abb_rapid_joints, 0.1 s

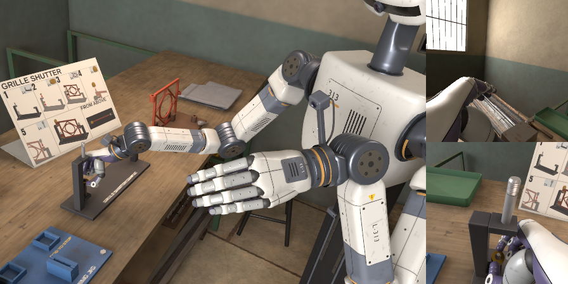R joints 17 24 -2 86 2 -62 74, 644 -408 87, 44 25 -87, 49 -87 0, 8, tips 18 30 107, 18 62 108, 6 44 66, -10 42 58, -21 41 53. L joints 38 20 -13 135 19 -86 65, 552 127 471, 57 -58 -58, -82 -38 -42, 96, tips 15 12 123, 21 -106 124, 4 -106 125, -13 -107 122, -28 -104 102. Torso joints 845. Camera 818 504 811, -48 -72 -51, -87 48 14
T_ROB_R: MoveAbsJ [17.2,23.8,-1.5,86.1,2.1,-61.9,73.8], vmax, fine, tool0;
T_ROB_R: g_MoveTo 8.4;
T_ROB_R: Set_thumb [17.7,29.7,106.7];
T_ROB_R: Set_index [18.1,62.0,108.2];
T_ROB_R: Set_middle [6.3,44.4,66.4];
T_ROB_R: Set_ring [-9.6,42.0,58.5];
T_ROB_R: Set_little [-21.1,40.5,53.2];
T_ROB_L: MoveAbsJ [37.8,19.7,-13.3,135.1,18.6,-86.5,65.1], vmax, fine, tool0;
T_ROB_L: g_MoveTo 96.0;
T_ROB_L: Set_thumb [15.0,12.0,123.1];
T_ROB_L: Set_index [21.1,-105.6,124.2];
T_ROB_L: Set_middle [4.0,-106.2,125.3];
T_ROB_L: Set_ring [-12.6,-106.9,121.5];
T_ROB_L: Set_little [-28.2,-104.4,102.2];
Set_torso [844.9];

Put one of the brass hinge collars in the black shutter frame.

T_ROB_R: MoveAbsJ [16.5,22.9,-1.7,82.8,0.9,-57.9,74.3], vmax, fine, tool0;
T_ROB_R: g_MoveTo 5.1;
T_ROB_R: Set_thumb [17.2,31.0,105.7];
T_ROB_R: Set_index [18.8,58.0,106.3];
T_ROB_R: Set_middle [6.3,44.4,65.7];
T_ROB_R: Set_ring [-9.7,42.0,58.3];
T_ROB_R: Set_little [-20.8,40.5,53.4];
